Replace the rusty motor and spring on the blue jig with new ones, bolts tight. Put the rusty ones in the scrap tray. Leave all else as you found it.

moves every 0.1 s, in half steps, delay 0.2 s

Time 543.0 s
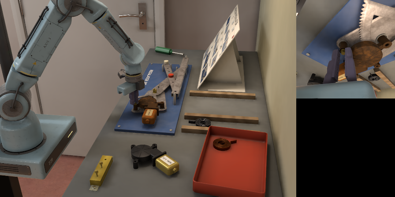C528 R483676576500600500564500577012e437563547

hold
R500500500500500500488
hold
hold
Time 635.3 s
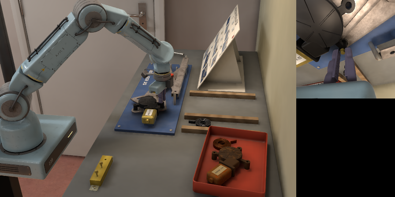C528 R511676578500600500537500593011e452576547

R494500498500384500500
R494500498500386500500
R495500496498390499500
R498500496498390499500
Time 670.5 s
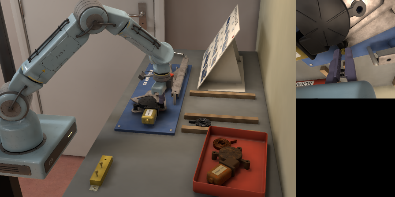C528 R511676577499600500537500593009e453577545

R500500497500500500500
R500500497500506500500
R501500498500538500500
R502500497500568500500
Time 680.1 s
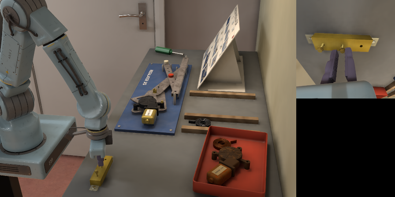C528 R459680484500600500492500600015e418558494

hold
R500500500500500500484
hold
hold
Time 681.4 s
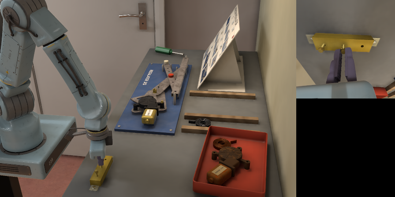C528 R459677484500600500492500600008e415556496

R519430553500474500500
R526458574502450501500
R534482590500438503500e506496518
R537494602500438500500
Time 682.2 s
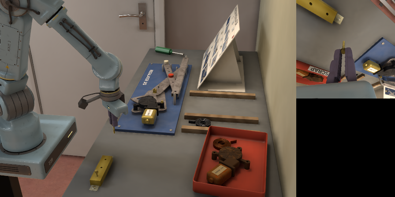C528 R469660512499600500441500581008e411551508

R537502605500442500500
R539500606500440500500
R537500608502440501500
R537500608502440501500
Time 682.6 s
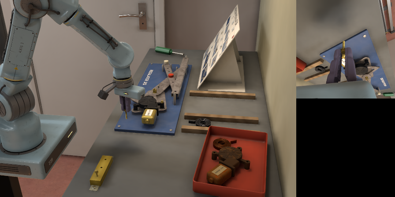C528 R478660538500600499409500541008e424556513

R540500608501440498500e564536522
R539500606501440498500
R537500605500438500500
R537500602500438500500
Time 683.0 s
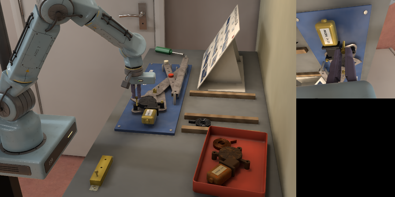C528 R486660559500600500400500501008e435561517

R534504596501442498500
R530512582501450498500
R520522556500470500500
R511528531
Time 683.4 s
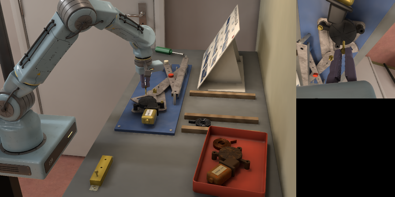C528 R494660581500600500410500456008e448570526

R506518512
hold
hold
R498500499
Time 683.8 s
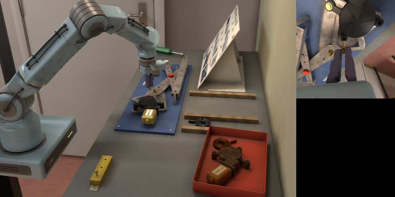C528 R497665590499600500417500444008e454576531

hold
R500506500
R501510498
R500512497
R498510499
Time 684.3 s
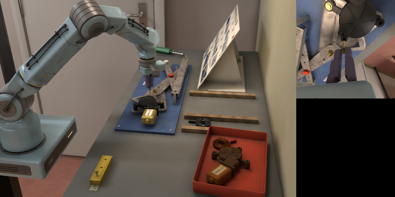C528 R497666590500600500417500445008e454576531

R500512500
R500512500
R500508500
hold
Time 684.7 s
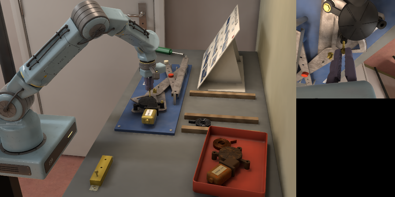C528 R497669589500600500417500445008e455577531

hold
hold
R500512500
R500522500
R500526500
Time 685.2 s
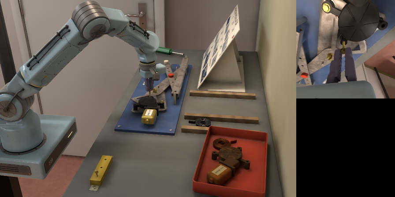C528 R497669589500600500417500445008e456578532

R500524500
R500518500
R500510500
R499504502
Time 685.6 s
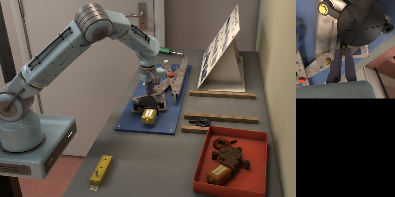C528 R497674589500600500417500445008e457580532

hold
hold
R499502502500542500500e498498503
R499502504500586500500
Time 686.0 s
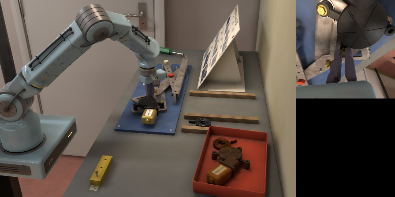C528 R497675589500600500417500445008e458580532

R499500504502604501500
R501500506501606498500
R501500506501606498500
R502500504501604498500
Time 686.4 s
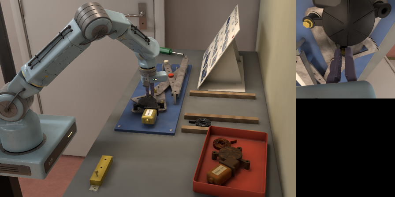C528 R497675590499600500400499493008e456579535

R502500504501590498500
R503500502501572498500
R502500501501540498500
R502500501501514498510
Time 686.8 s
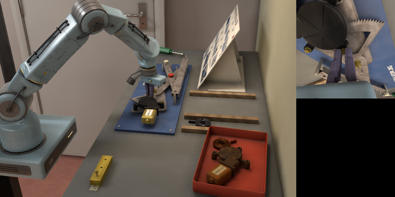C528 R497675591500600500427500569008e453575543

R502500501500502500504
R502500501500494500500
R497500500501456498500
R494500501501414498500e515510471
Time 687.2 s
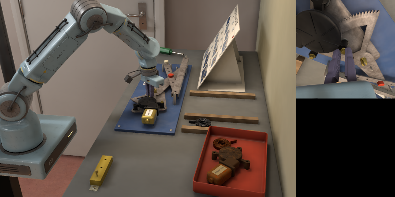C528 R497675591499600500436500577012e452575543

R497500500500394500500
R498500499500392500500
R498500499500410500500
R500500500500438500488
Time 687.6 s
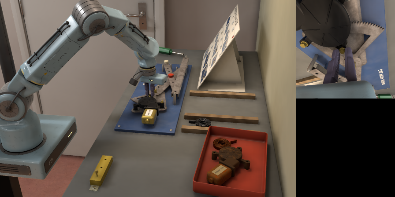C528 R497675591500600500403500523012e456578537

R503502500500466500500
R500500500500488500500
hold
hold
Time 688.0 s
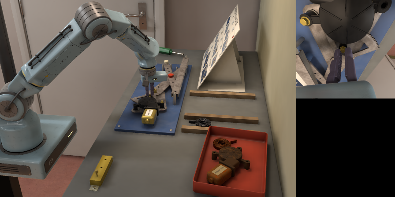C528 R497675591500600500401500483008e457579535

hold
hold
R500500500500528500500
R503500502500572500500
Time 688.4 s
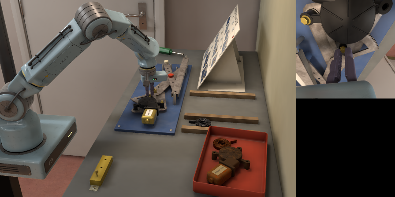C528 R497675591500600500401500483008e457579535

R503500502500600500500
R504502501500610500500
R504502501500612500500e489492524
R506502499500610500500
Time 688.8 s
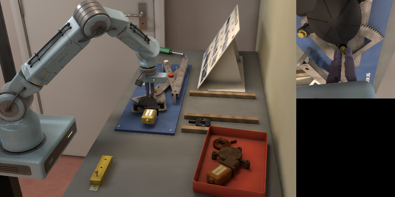C528 R497675591500600500404500528008e455577539

R504502498500592500500
R501502498500550500500
R500502500500516500510
R500502500500502500504
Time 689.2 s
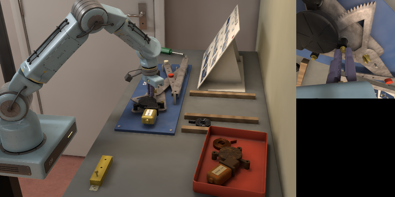C528 R498675592500600500452500588008e453576544

R497500500501482498500
R494500501500440500500
R493500502500406500500
R494500501500396500500
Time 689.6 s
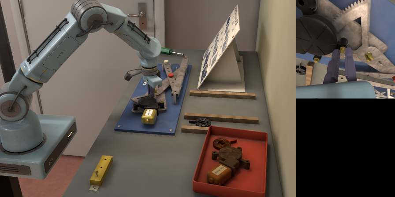C528 R498675592500600500454500589012e452575545

R494500498500396500500
R495500496500396500500
R497500495500396500500e516512467
R497500495500394500500
